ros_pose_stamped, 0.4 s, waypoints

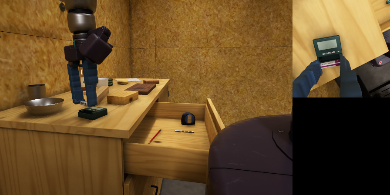R 428 466 225, -2 -6 -100, -32 -95 6, 49. Camera -113 163 369, 95 21 -21, 21 -98 -1
pose: {position: {x: 0.4281, y: 0.4661, z: 0.2251}, orientation: {x: 0.987, y: -0.160, z: -0.004, w: 0.030}}
gripper: {position: 0.0486}

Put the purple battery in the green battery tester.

pose: {position: {x: 0.4322, y: 0.4680, z: 0.2055}, orientation: {x: 0.986, y: -0.166, z: -0.005, w: 0.030}}
gripper: {position: 0.0389}
